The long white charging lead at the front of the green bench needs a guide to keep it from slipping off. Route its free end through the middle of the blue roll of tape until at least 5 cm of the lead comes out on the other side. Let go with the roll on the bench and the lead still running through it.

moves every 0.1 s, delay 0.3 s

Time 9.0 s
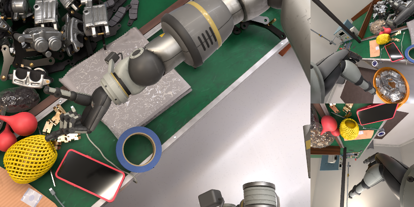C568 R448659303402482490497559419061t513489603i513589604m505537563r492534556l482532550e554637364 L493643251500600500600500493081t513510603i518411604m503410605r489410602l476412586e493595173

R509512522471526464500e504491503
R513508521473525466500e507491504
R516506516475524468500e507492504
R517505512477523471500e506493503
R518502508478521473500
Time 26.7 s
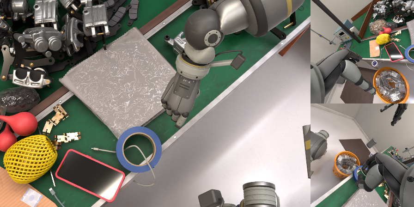C568 R518673318500600500456500410006t515526591i515553592m505536562r491533556l482533550e597613366 L494643250500600500600500493081t513510603i518411604m503410605r489410602l476412586e493595173

hold
hold
hold
hold
hold
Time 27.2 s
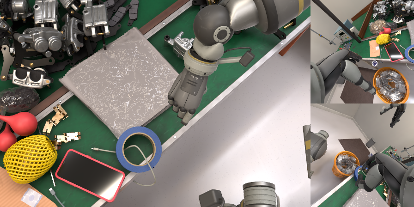C568 R518673318500600500455500411006t515526591i515553592m505536562r491533556l482533550e597613365 L493643251500600500600500493081t513510603i518411604m503410605r489410602l476412586e493595173

hold
hold
hold
hold
hold
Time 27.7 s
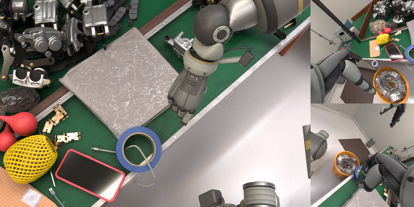C568 R518673319501600500455500411006t515526591i515553592m505536562r491533556l482533550e597613365 L493643251500600500600500493081t513510603i518411604m503410605r489410602l476412586e493595173

hold
hold
hold
hold
hold
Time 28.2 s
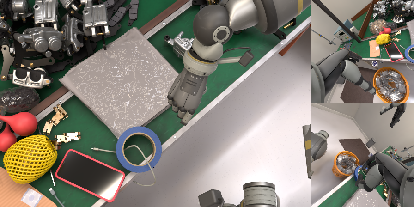C568 R518673319501600500455500411006t515526591i515553592m505536562r491533556l482533550e597613365 L493643251500600500600500493081t513510603i518411604m503410605r489410602l476412586e493595173

done
